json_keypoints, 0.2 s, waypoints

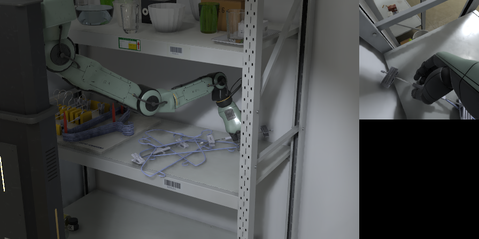R 770 -391 46, 65 -9 -76, -67 -53 -51, 23, tips 19 35 149, 31 77 150, 8 77 150, -13 48 80. Base. Camera -1274 -1101 901, 84 41 -35, 44 -90 -1
{"arm": {"points": [692.2, -380.3, 137.0, 784.7, -379.8, 57.5, 755.4, -403.0, 35.2], "thumb": [19.0, 34.9, 148.6], "index": [30.9, 77.4, 149.8], "middle": [8.1, 77.5, 149.7], "ring": [-13.2, 48.5, 79.6]}, "base": [0.0, 0.0, 0.000]}

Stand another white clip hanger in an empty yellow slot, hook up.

{"arm": {"points": [692.8, -380.3, 134.3, 786.4, -379.7, 56.2, 758.0, -402.6, 33.8], "thumb": [19.1, 34.6, 148.7], "index": [30.9, 77.6, 149.9], "middle": [8.1, 77.4, 149.6], "ring": [-13.2, 48.5, 78.8]}, "base": [0.0, 0.0, -0.001]}
